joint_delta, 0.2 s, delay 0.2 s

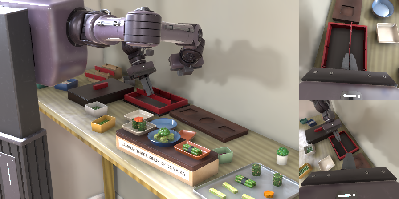R joints 68 123 -82 131 -30 28 -114, 376 -348 190, 53 55 -64, 72 -70 0, 0. L joints 92 5 -113 79 -39 21 -115, 460 -154 48, -14 -50 -86, -96 28 0, 2. Torso joints 747. Base. Camera -1078 -1190 733, 77 52 -36, 55 -83 -3

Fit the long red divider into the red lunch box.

R500500500500500500500501 L488497493492508496494498 B500500500
